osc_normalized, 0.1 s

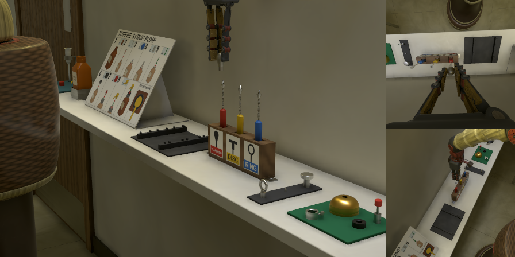R 479 -364 276, 0 0 -100, 26 97 0, 21. Camera -668 -1382 482, 69 67 -25, 70 -72 -1

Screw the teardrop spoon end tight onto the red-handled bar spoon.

[0.004, -0.002, -0.025, 0.000, 0.000, 0.000, 0.99]
